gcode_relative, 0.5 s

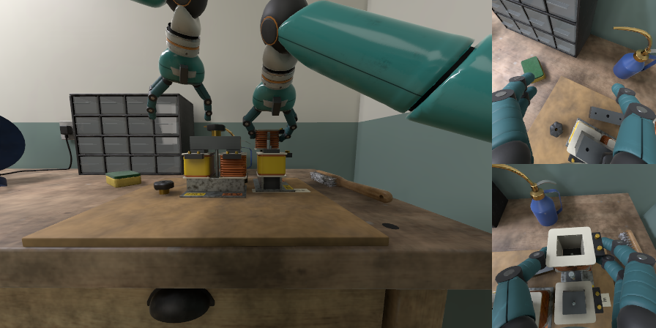R 625 152 144, 71 28 -64, 37 -93 1, 64, tips 0 -42 145, 12 45 147, -12 32 146. L 531 361 197, 48 53 -70, 73 -69 -2, 117, tips 0 68 146, 12 -66 147, -12 -66 147. Base. Camera 185 36 117, 92 38 -12, 38 -92 0

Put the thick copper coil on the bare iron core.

T1 G91 G1 X0.4 Y0.2 Z-39.8 A0.0 B0.0 C0.0 S49.3
T2 G91 G1 X0.0 Y0.0 Z0.0 A0.0 B0.0 C0.0 S117.6
